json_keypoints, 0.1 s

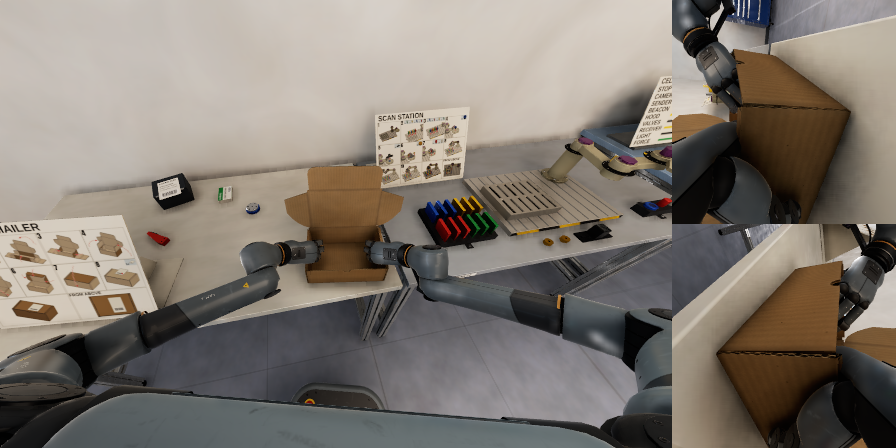R 550 -111 30, 69 -1 -73, 0 100 -1, 11, tips 15 33 122, 25 61 123, 6 61 122, -14 64 120. L 533 121 36, 68 4 -73, -8 100 -2, 9, tips 17 -35 123, 25 -61 123, 6 -61 123, -14 -64 121. Base. Head 4 50. Camera 122 6 666, 65 4 -76, 6 -100 0
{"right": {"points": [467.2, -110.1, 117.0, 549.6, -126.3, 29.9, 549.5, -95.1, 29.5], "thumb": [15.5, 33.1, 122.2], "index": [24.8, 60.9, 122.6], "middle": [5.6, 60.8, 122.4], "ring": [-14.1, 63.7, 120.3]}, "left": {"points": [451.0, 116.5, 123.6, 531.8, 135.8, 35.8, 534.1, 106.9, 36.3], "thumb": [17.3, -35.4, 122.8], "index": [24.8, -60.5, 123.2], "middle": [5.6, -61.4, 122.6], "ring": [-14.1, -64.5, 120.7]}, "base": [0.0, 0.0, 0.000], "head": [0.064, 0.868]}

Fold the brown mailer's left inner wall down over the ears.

{"right": {"points": [465.7, -113.4, 103.3, 551.3, -127.2, 19.0, 550.9, -97.7, 18.9], "thumb": [17.5, 35.1, 120.2], "index": [25.8, 66.8, 122.5], "middle": [5.6, 64.8, 122.4], "ring": [-14.1, 68.7, 120.3]}, "left": {"points": [448.9, 118.8, 109.6, 531.9, 140.2, 24.1, 534.2, 108.8, 24.3], "thumb": [17.3, -33.5, 121.9], "index": [24.8, -63.5, 123.2], "middle": [5.6, -64.4, 122.6], "ring": [-14.2, -67.5, 120.7]}}
